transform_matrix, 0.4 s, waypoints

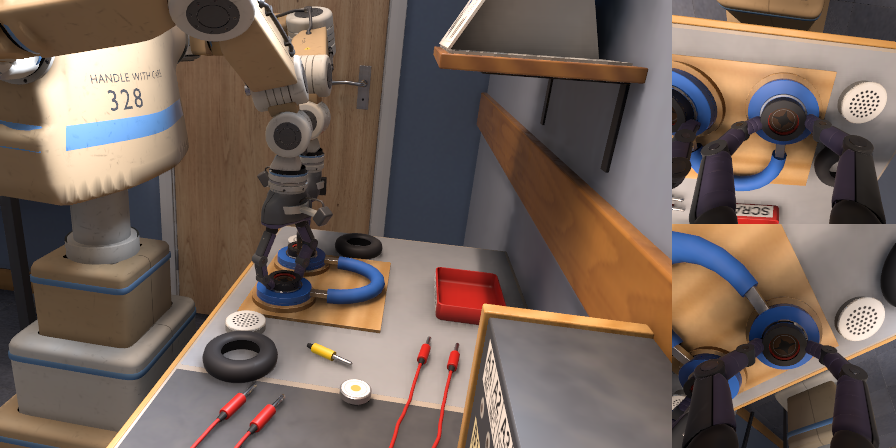R 367 -68 39, 0 0 -100, -55 -83 0, 45, tips 0 -31 145, 0 31 146. L 367 69 39, 0 0 -100, -15 99 0, 45, tips 0 31 146, 0 -31 146. Base. Camera 557 -835 419, -14 93 -34, 98 17 6
right matrix: 0.834 -0.552 0.000 0.367 -0.552 -0.834 0.001 -0.068 0.000 -0.001 -1.000 0.039; gripper: 0.045; thumb: 0.000 -0.031 0.145; index: 0.000 0.031 0.146
left matrix: -0.989 -0.148 -0.002 0.367 -0.148 0.989 -0.001 0.069 0.002 -0.001 -1.000 0.039; gripper: 0.045; thumb: 0.000 0.031 0.146; index: 0.000 -0.031 0.146
base: 0.000 0.000 0.000

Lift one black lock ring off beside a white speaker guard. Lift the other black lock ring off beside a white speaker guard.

right matrix: 0.983 0.186 -0.002 0.367 0.186 -0.983 0.002 -0.069 -0.002 -0.002 -1.000 0.040; gripper: 0.030; thumb: 0.000 0.003 0.131; index: 0.000 -0.017 0.122
left matrix: -0.605 -0.796 0.001 0.365 -0.796 0.605 -0.001 0.068 0.000 -0.001 -1.000 0.040; gripper: 0.030; thumb: 0.000 0.000 0.134; index: 0.000 0.012 0.127
